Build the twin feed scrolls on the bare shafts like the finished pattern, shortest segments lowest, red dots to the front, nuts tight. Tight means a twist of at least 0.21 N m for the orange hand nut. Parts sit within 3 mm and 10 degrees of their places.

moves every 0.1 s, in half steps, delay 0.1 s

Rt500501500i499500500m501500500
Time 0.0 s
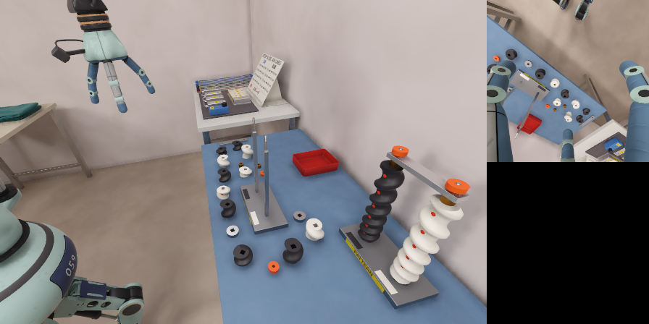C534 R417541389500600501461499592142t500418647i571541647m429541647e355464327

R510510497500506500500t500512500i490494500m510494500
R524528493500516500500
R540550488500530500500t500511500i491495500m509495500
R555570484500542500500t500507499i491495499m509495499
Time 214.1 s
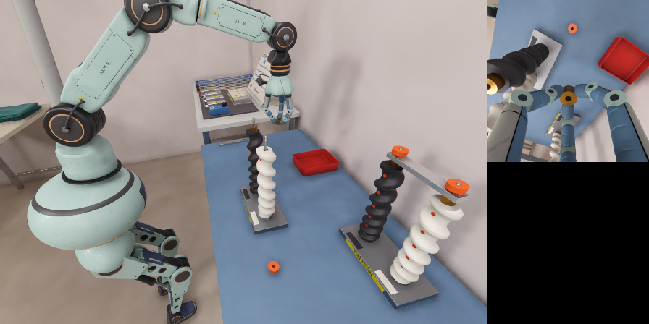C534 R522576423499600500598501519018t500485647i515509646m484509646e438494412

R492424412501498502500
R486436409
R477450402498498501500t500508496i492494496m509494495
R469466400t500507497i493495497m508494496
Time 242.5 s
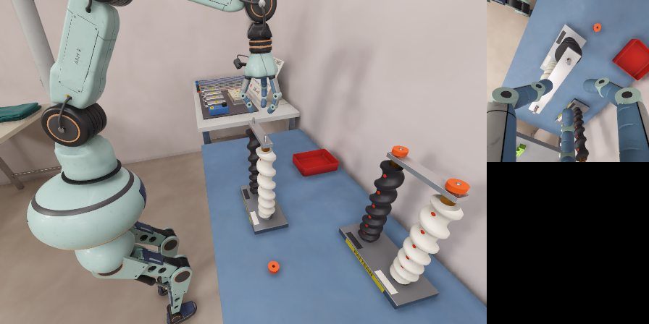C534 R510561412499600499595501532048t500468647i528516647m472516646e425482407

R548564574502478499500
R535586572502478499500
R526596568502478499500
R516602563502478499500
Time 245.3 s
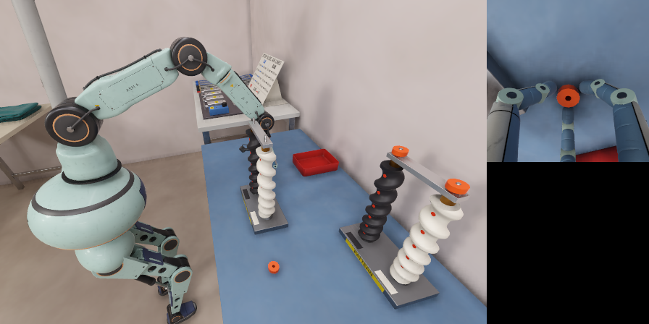C534 R509653447499600500568501574034t500476647i522512647m478513646e452525429

Rt500505500i495497500m504498500
Rt500505500i495497500m504498500
Rt500501500i499500500m501499500
Rt500503498i495497497m504497498
Rt500506497i491495495m508495496
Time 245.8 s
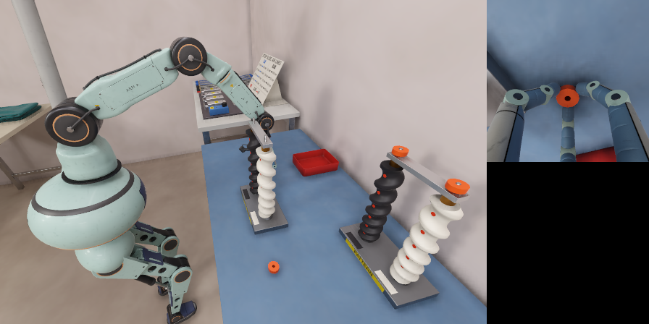C534 R509652447499600500568501574028t500479647i519511648m480512647e452525429

Rt500509496i488493494m511493495
Rm511494495
Ri490494495
R500490500
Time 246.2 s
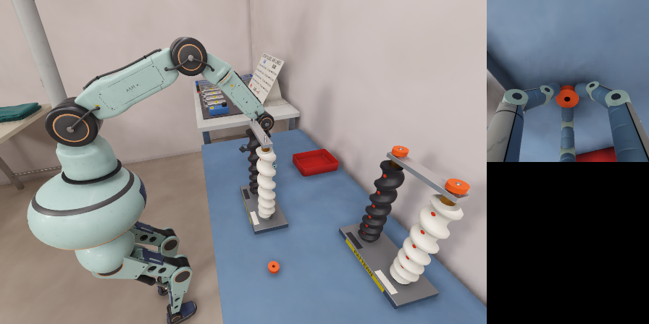C534 R509653447499600500568501574026t500480646i517510646m480511646e452525429

R498476501500498500500
R495456503500492500500
R491438508500482500500
R484418509500466500500
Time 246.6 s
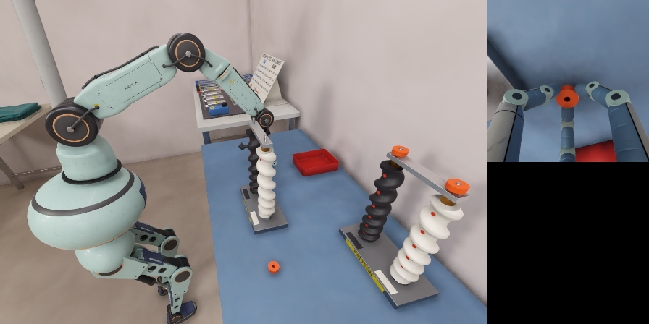C534 R508645448500600500564500577026t500480646i517510646m480511646e449518429

R480406509500452500500
R477396504501444502500
R477390500499438503500
R476390491498436501500
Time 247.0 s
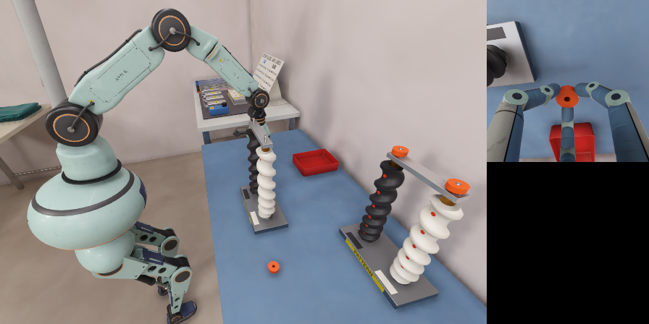C534 R504624449500600500532500595026t500480646i517510646m480511646e440502427

R477392484498438501500
R479392475499436503500
R483392471499436503500
R484394465499436503500
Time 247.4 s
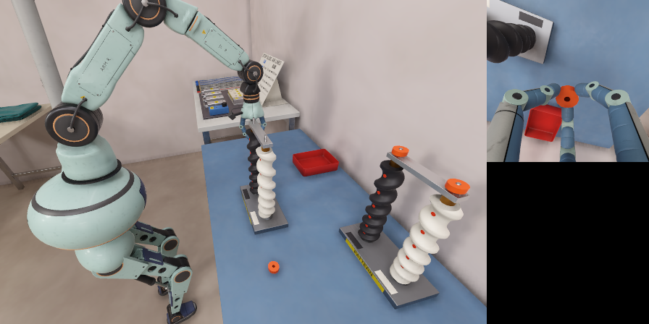C534 R499601446500600500485500599026t500480646i517510646m480511646e428488421

R486396460499438503500
R486398457499438503500
R490398450501436502500
R495404445501436502500
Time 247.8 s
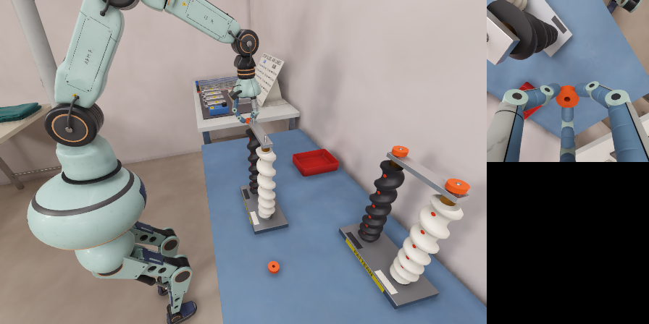C534 R496578437500600500441500581026t500480646i517510646m480511646e417478415

R502412441498438501500i491495496m512495495
R513438444498440501500
R522466450498444501500
R525498464499456503500
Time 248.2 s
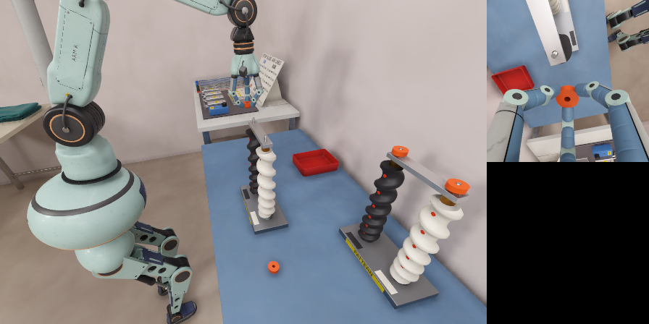C534 R497561425500600500411500546026t500480646i517510646m481511646e414476410

R523514480498468501500
R515512489500482500500
hold
hold
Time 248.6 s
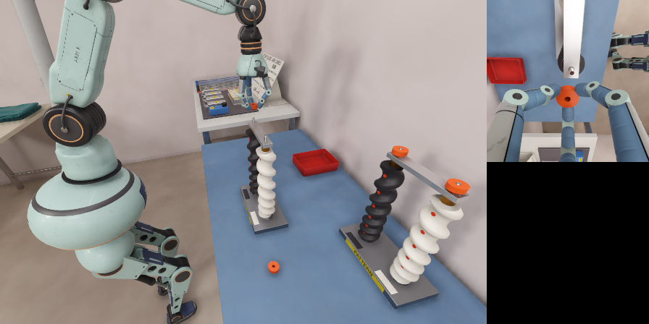C534 R501563420499600500404499527026t500480646i517510646m481512646e417477409

hold
R500504493
R499508482499502498500
R498510476500504500500
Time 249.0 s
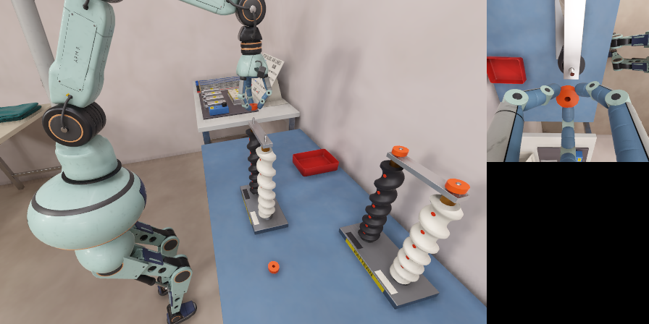C534 R501563419499600500404499527026t500480646i517510646m481512646e417477409

R497512474500504500500
R499512482
R499510491500502500500
hold
